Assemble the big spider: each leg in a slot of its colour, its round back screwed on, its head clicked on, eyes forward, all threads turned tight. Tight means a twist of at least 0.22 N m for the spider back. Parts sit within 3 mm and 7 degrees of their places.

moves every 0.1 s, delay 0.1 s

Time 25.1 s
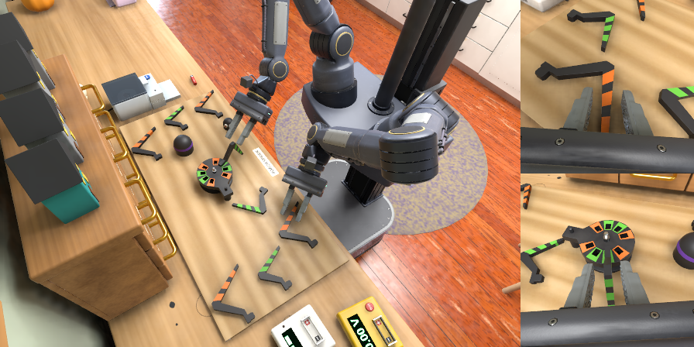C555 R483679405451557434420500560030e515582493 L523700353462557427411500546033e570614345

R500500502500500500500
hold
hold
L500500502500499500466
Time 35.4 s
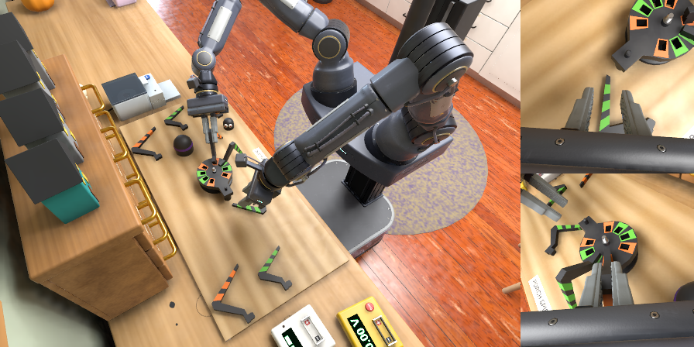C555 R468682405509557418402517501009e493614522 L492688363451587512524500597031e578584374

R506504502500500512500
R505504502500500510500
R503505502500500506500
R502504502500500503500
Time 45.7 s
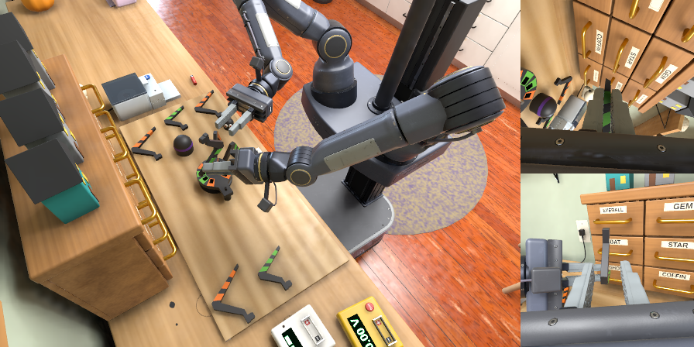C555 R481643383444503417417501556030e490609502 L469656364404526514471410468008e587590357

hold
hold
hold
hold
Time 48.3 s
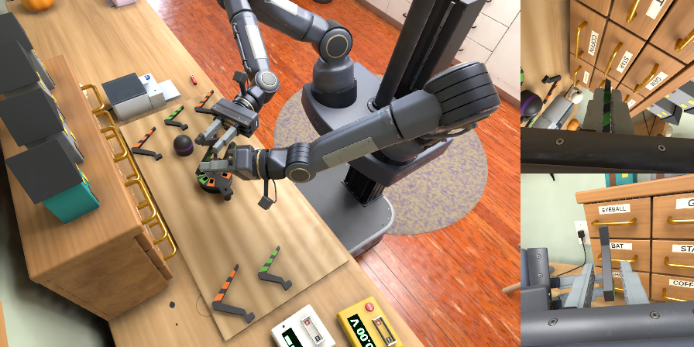C555 R473644371445504417417504555019e486615494 L469656364404525512473411463008e587590358

hold
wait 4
L500500504500500500522
hold
hold
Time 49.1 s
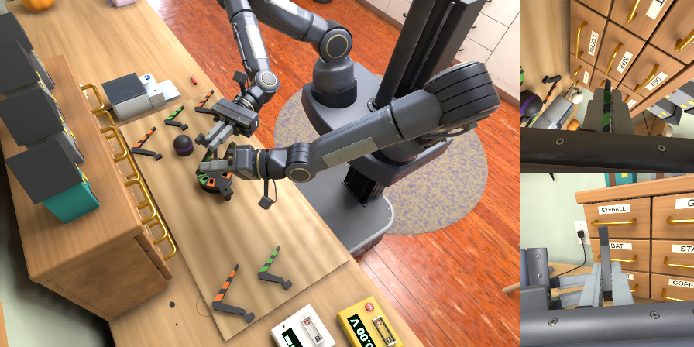C555 R473644371445504417417504556009e486615494 L469655364404525511473411463009e587590358

R500500502
hold
hold
L507500501
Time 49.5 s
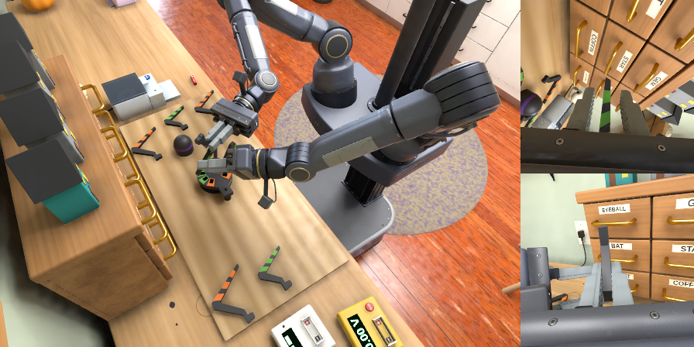C555 R473644371445504417417504555009e486615494 L469655364404525512473411463030e587590358

L517499497
R500501502501498502500 L525497495495503500500
R499504503505493505500 L525496497486507499500
R496508503509488509500 L520496502478511499500
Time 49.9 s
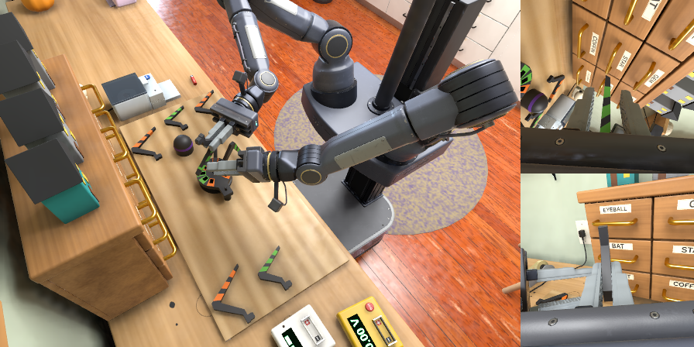C555 R473645371448505415415500552009e486614496 L477654361404526514471409472030e594587357

R494511504513484512500 L512497506474514498500
R493513505515482513500 L507499507474514498500
R494514505516481514500 L505499506474514498500
R494514506516480515500 L505499507473514498500
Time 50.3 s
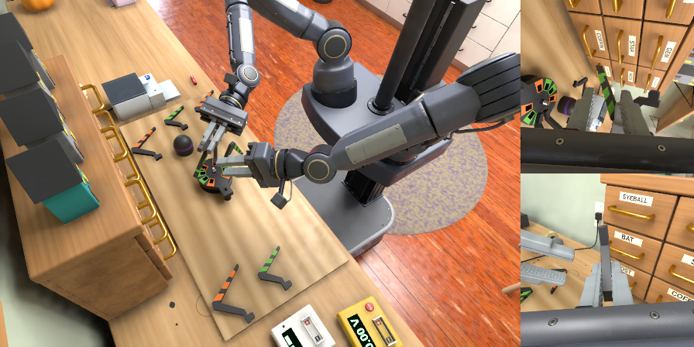C555 R470651372471518406407472523009e488613504 L481653363409536522467407518030e599585358

R494514506516480514500 L506499507473514498500
R494515507516480514500 L506499507473514498500
R495515506515481514500 L506499506474514498500
R494515507516481514500 L506499506474515498500
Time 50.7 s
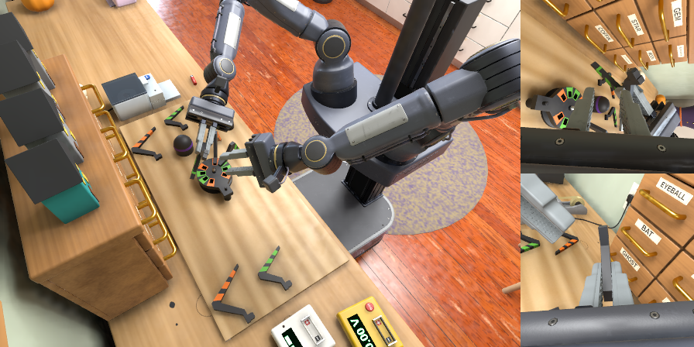C555 R467656374492536407413451489009e488615506 L483652364415547523473423558030e600582363

R493515508516481514500 L506499506474515498500
R493515508516481514500 L506498505473514498500
R493516508516481514500e493508473 L506498505473514498500
R493515509516481514500e493508469 L505498505474515499500
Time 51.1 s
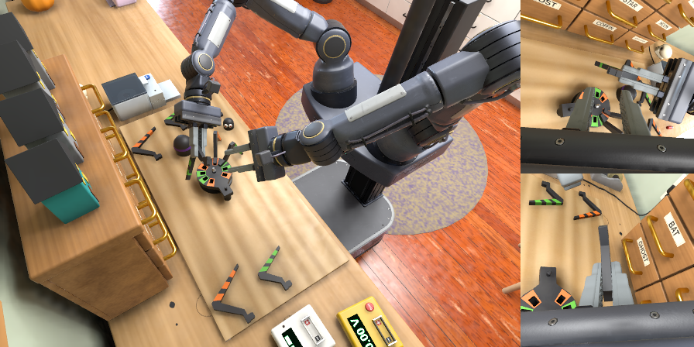C555 R464662376506554416430443458009e486616502 L485651366420557521484448584030e601578370

R492515509516481514500e494507467 L505498504474515499500
R492514509516481515500 L505498504474516500500
R491514509516481515500 L505497506475517501500
R491514510516481514500 L506497506477518502500
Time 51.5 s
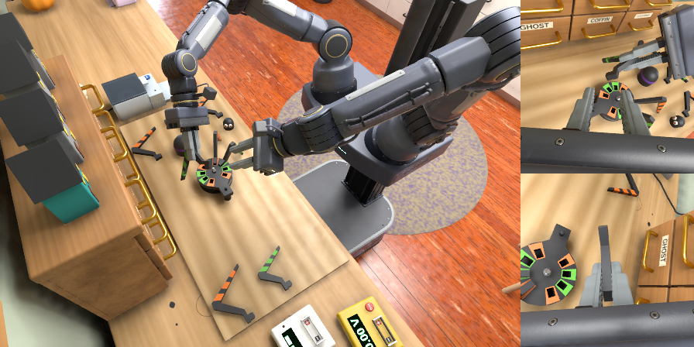C555 R459668380514576437462445425009e485616492 L488650367425564516510486599030e602576373

R491515510516481514500 L505496506478519503500
R491514510515481514500 L505496506479520504500
R490513510515481514500 L505496506480521505500
R489515510516481515500 L505496507480522505500
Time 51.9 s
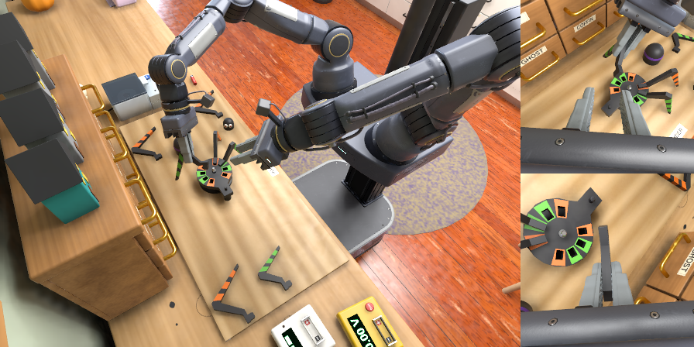C555 R455674383512591460495460409009e486616481 L490648368426564519538517591030e605576372

R489517510516482515500 L505496507482523506500
R491520509513485512500 L504495508483524506500
R495521506506492507500e499516476 L505495507484524506500
R499518503502497503500e497518483 L505496508485525506500
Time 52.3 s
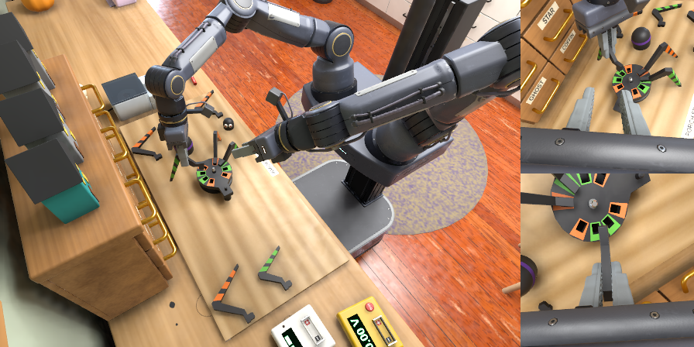C555 R452682385504597476517475405009e487618472 L492646371428563529563541566030e606578369

R500510503e498514485 L505496508485525506500
L505496507485525506500
L506497507485524506500
L506497507484525507500
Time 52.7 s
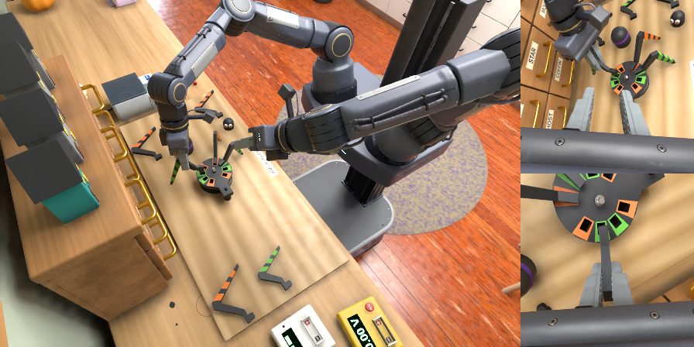C555 R452683385504597476517476405009e487619472 L494645373434564539575556534030e606580366

L506497508485525507500
L506497507485525506500
L506497506484525506500
L506498506484525506500
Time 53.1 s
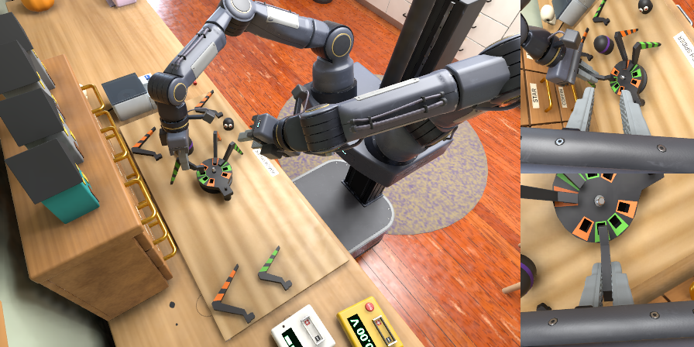C555 R452683385504597476517475405009e487619472 L496643375445569547573567487030e605581363

L507498506484525506500
L506498506486522506500
L505498505489518505500
L503499504493512503500
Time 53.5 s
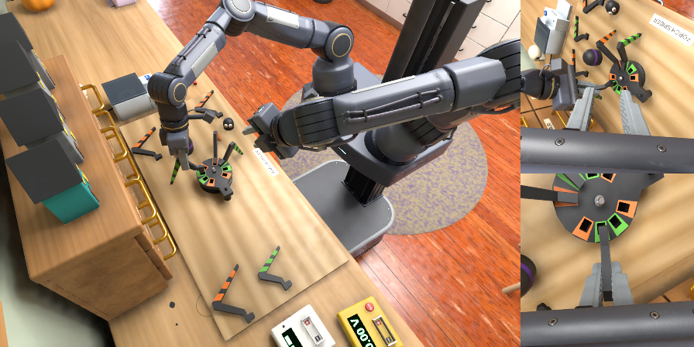C555 R452683385504597476517475405009e487619472 L498642376453573549560567457030e603582362

hold
hold
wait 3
L501500501
hold
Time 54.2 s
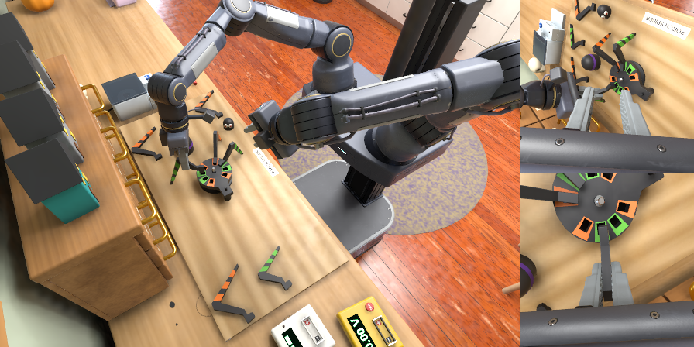C555 R452683385504597476517475405009e487619472 L499642376454574549557567453030e603582362

hold
hold
R501503502
R502506503
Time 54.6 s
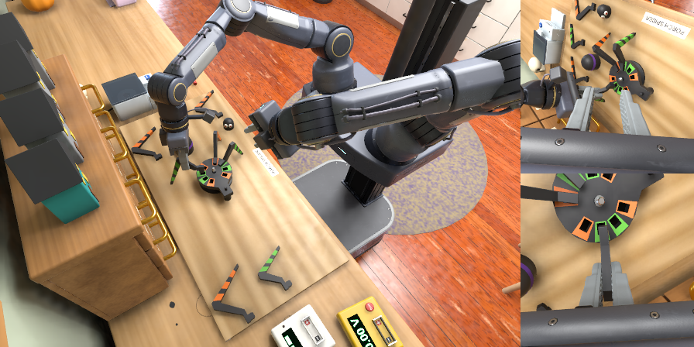C555 R452684385504597476517475405009e487619472 L499642376454574549557567453030e603582362

R502507503
R501504503
R501503502
R501502503
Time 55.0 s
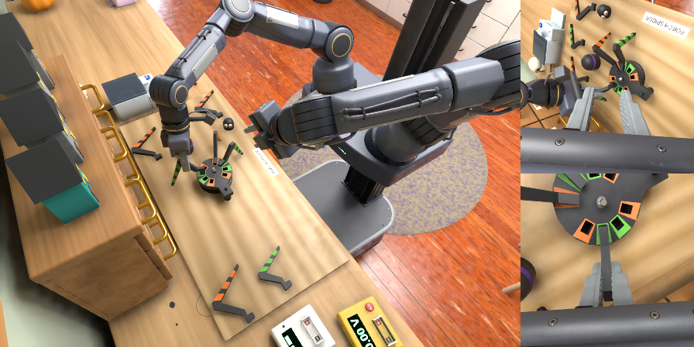C555 R452686386504597476517475405009e486620473 L499642376454574549557567453030e603582362

hold
R500501504
R500501503502500500500
R501501502504500500500
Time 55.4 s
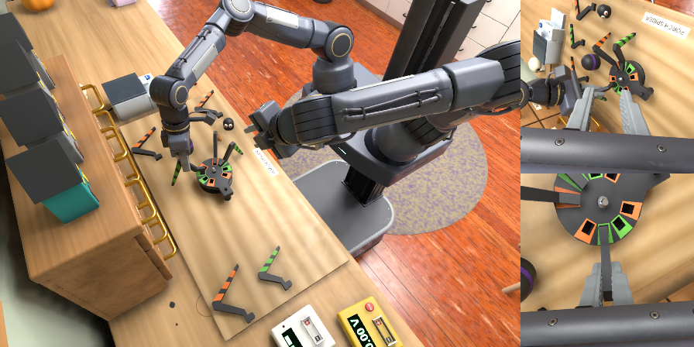C555 R452686386504597476517476404009e486620472 L499642376454574549557567453030e603582362

R501502501508500501500
R502502500510500502500
R502503500512500503500
R503505499511500503500
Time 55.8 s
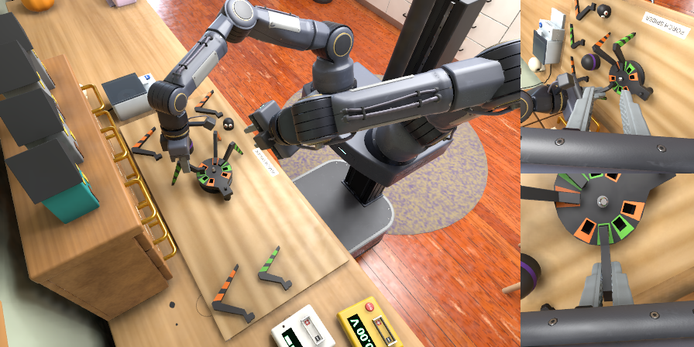C555 R452687385501600492517492402009e489621463 L499642376454574549557567453030e603582362

R502505500509500502500
R502505501506500501500 L500500502
R502504502
R502504503
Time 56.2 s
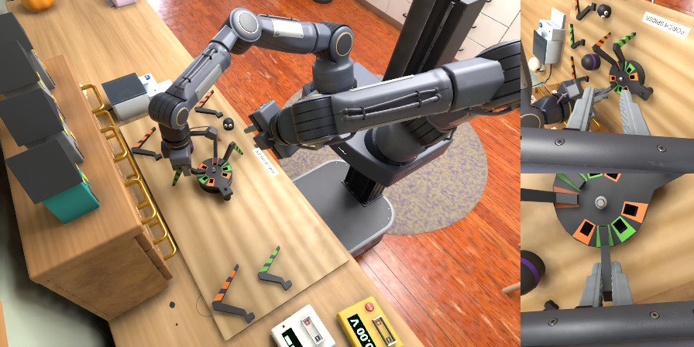C555 R452689384500600500517500401009e491623456 L499642376454574549557567453030e603582362

hold
hold
R502501502500500500521
hold
hold
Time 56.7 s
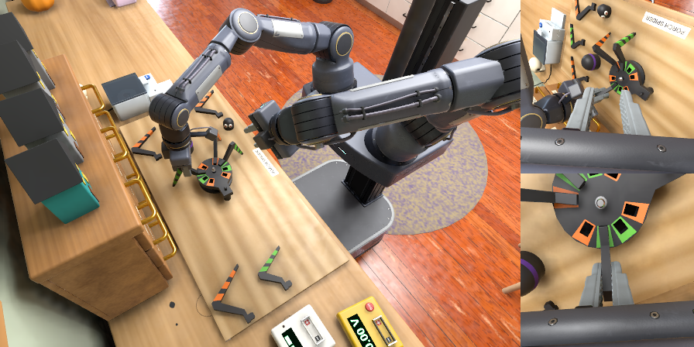C555 R452689384500600500517500401009e491623456 L499642376454574549557567453030e603582362

hold
hold
hold
hold
hold
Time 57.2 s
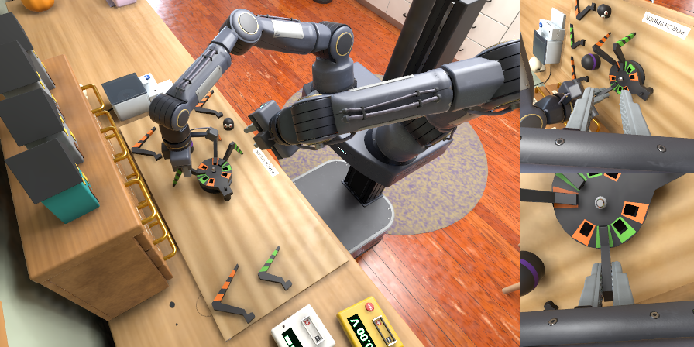C555 R452689384500600500517500401030e491623456 L499642376454574549557567453030e603582362

hold
hold
R501499503
R501489504
R502478505500498500500
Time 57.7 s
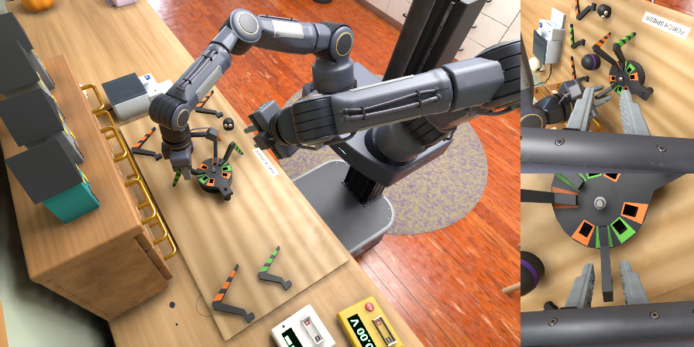C555 R452688384500600500517500401030e491623456 L499642376454574549557567453030e603582362

R504470512502492500500
R505470519506484500500
R505475526508478500500
R506483529509474500500
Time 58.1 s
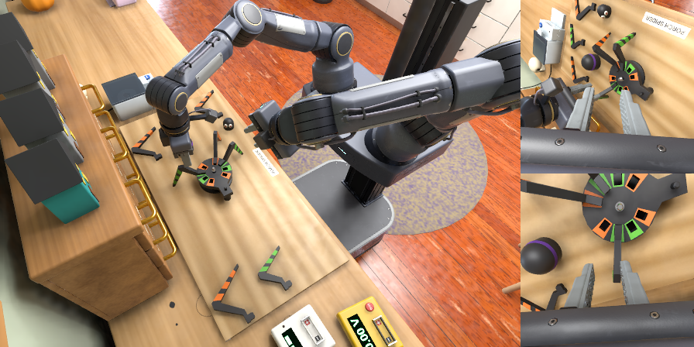C555 R453675390499600507536507407030e493616458 L499642376454574549557567453030e603582362

R506488531510473500500e501499498
R506491530510473500500
R506494529510474500500
R506496529510474500500
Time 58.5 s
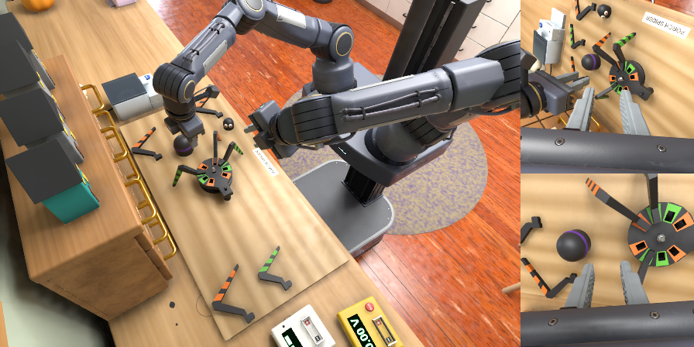C555 R455671402494598520569518430030e494611465 L499642376454574549557567453030e603582362

R505497530511473500500
R505498530510473500500
R505499529510473500500
R504499528510473500500
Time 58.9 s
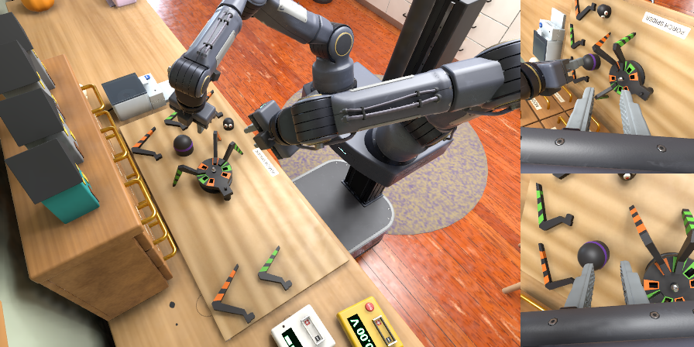C555 R457670413484594530590527465030e495605472 L499642376454574549557567453030e603582362

R504499528510473500500e500497507
R504500528510474500500e499498509
R504500528510473499500
R504500526510474499500
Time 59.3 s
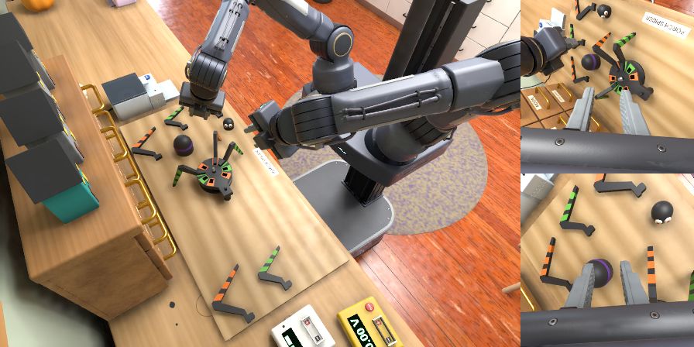C555 R459669424471589535596528506030e497600481 L499642376454574549557567453030e603582362

R504500527510474500500
R505501526509474500500
R504503527509473500500
R504505526510473500500
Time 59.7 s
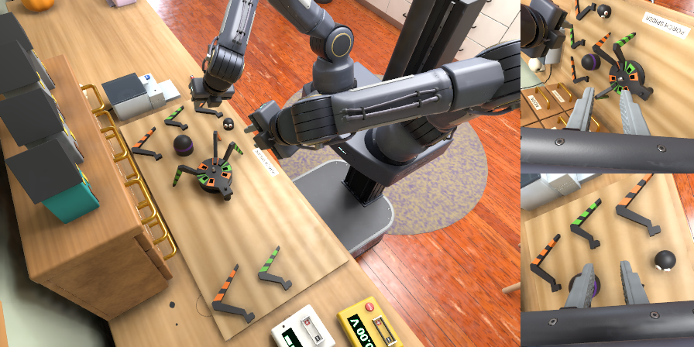C555 R461670435458584533585524546030e501594491 L499642376454574549557567453030e603582362

R504508526510474500500e502498513
R505511526510473500500e502499515
R504516526509473500500
R504520525509473500500
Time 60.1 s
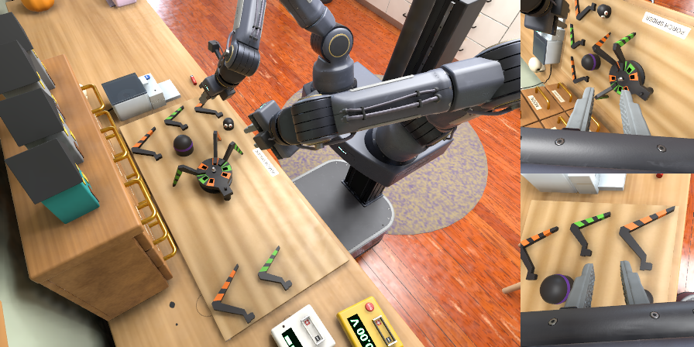C555 R462674445446580526561515578030e506590501 L499642376454574549557567453030e603582362

R504527525510473500500
R505531524510475500500
R505529520508479500500
R504522515505484500500
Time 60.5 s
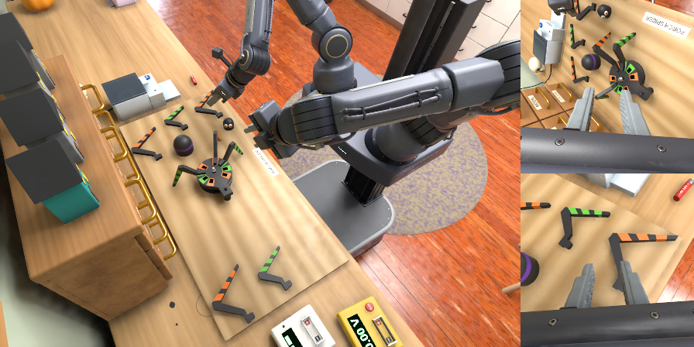C555 R464685454438577516529503596030e508590507 L499642376454574549557567453030e603582362

R502512510503491500500
hold
R500501502
hold
R499502502
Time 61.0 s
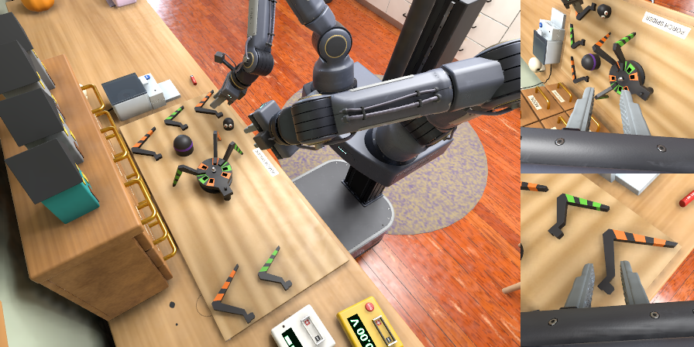C555 R465689456437577513521500598030e508590508 L499642376454574549557567453030e603582362

R496509503
R492517505e479518493
R490522506e476522493
R491523506
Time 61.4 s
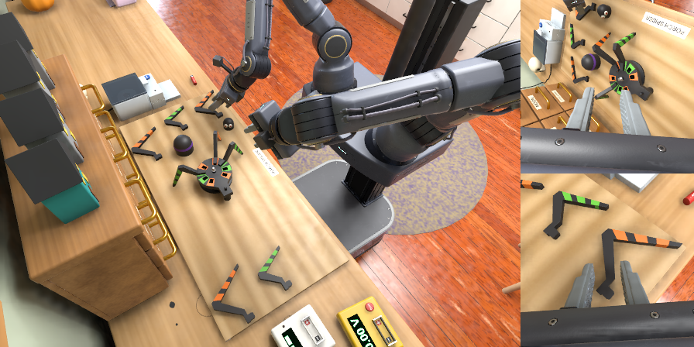C555 R462694457437577513521500598030e503595508 L499642376454574549557567453030e603582362

R493520504
R496514503
R498507502
R500503502
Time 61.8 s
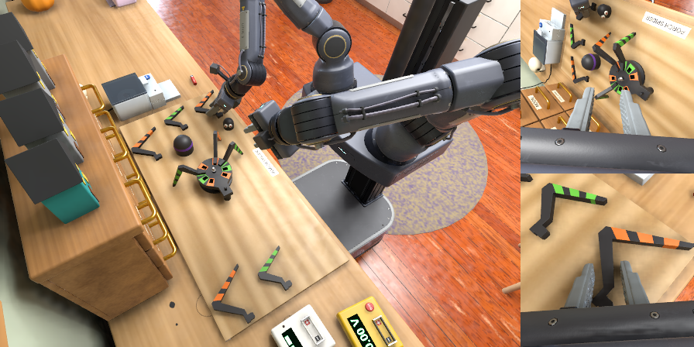C555 R460700458437577513521500598030e499599507 L499642376454574549557567453030e603582362

hold
hold
R500500501500500499470
hold
hold
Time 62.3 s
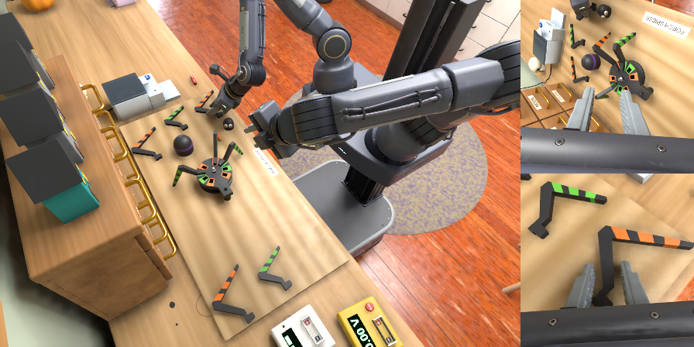C555 R460700457438577514521500598029e499599507 L499642376454574549557567453030e603582362

hold
hold
hold
R500495502 L496501506
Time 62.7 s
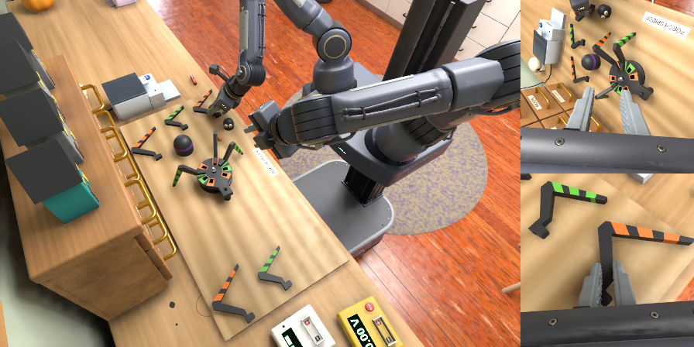C555 R460700457438577514521500598012e499599507 L499642376454574549557567453030e603582362

R500483502 L488501515
R502473496497495501500 L481501521
R505468486493488501500 L479501524499501500500
R507471476489481500500 L484500518
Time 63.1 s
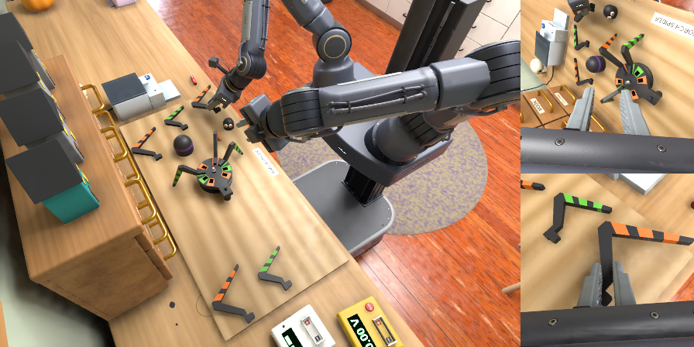C555 R461690455437577506514504599012e507591511 L492642383455574549557567452030e597583362

R509476470486477500500e518489514 L492500511
R511481469485476500500e512495513
R512483468485475500500
R512482468485475501500 L500501502
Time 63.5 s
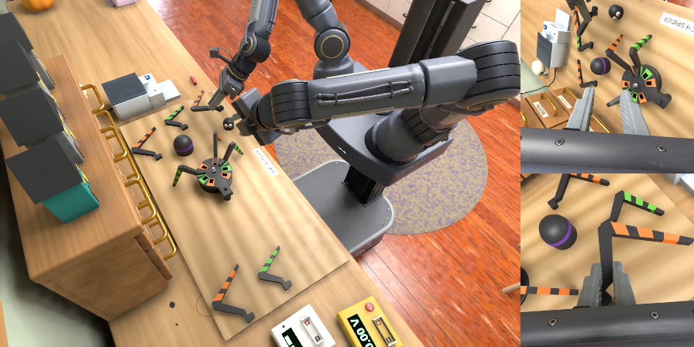C555 R465681441441575469481524595012e518585518 L490642385455574549557566452030e595583363

R513482469485475501500
R514483470485475500500
R515482471485475500500
R515482471485475500500
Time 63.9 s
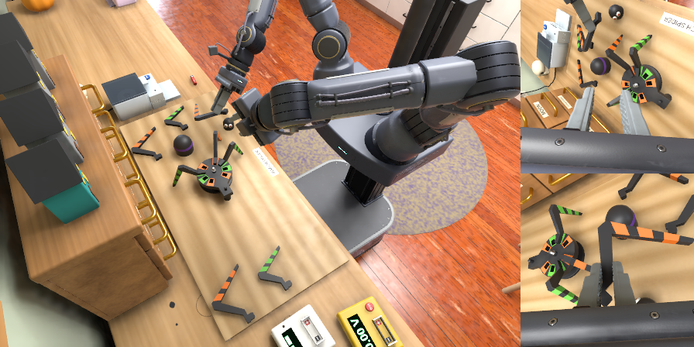C555 R471672426460563433446543572012e520587524 L490642385455574549557567452030e594584363

R515482472485475500500
R516481471485475500500
R516481472485476500500
R517480472485475501500
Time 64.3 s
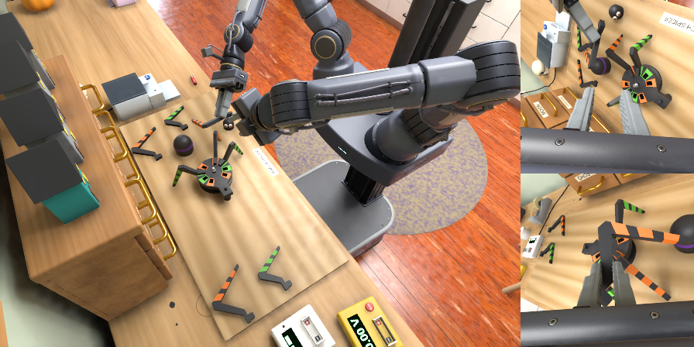C555 R477664412489546412425554538012e512596530 L490642385455574549557567452030e594584363

R516481474485475501500
R517480474485475500500
R517481475486476500500
R515483479487478500500e470520470
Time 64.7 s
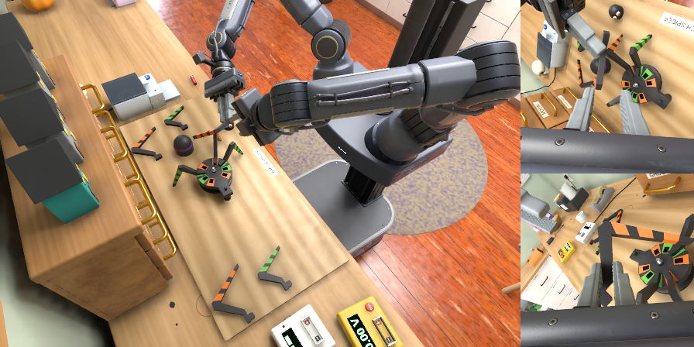C555 R483656402517529406418558503012e500606526 L490642385455574549557567452030e595583363

R512486484489482500500
R508490491493488500500
R504496497 L501500502
hold
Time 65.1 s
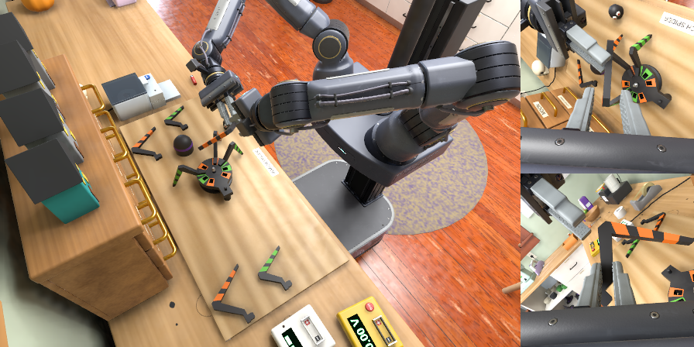C555 R486652396535519408420557481012e495610520 L490642385455574549557567452030e595584363

hold
hold
L496506503501500500500
L491511504
L489516508
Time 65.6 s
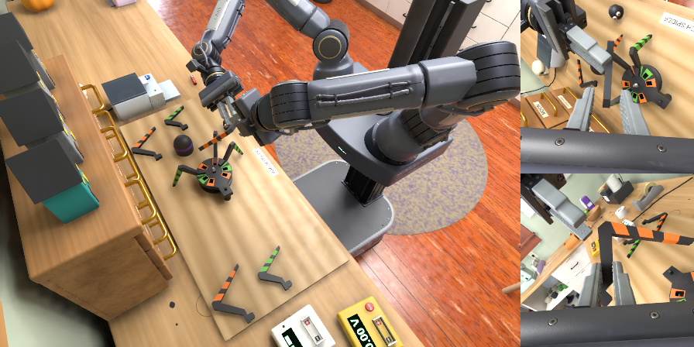C555 R486652397535519408420557481012e495610520 L489644385455574550557567452030e592585362

L489518513
R501500503 L491517513
L493513511
L496507506
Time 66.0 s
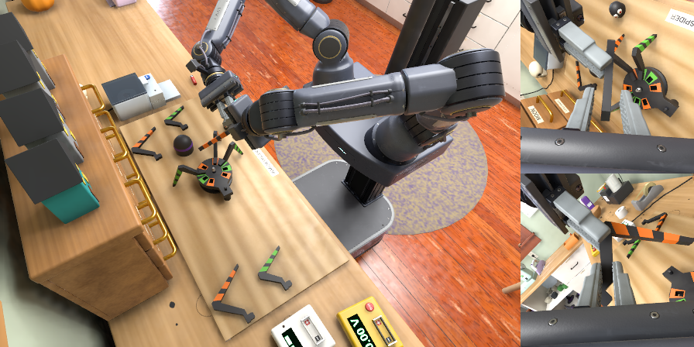C555 R486652397535519408420557481012e495610520 L484651389455574550557567452030e587587362

hold
hold
L501500502
L501500502500500500470
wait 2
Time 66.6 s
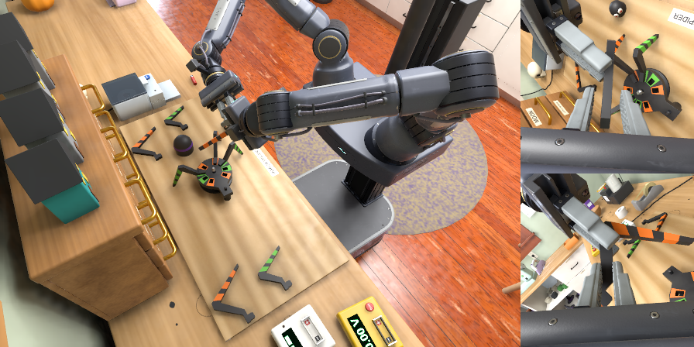C555 R486652397535520408420557481012e495610520 L484651390455574550557567452030e587587362

hold
hold
hold
hold
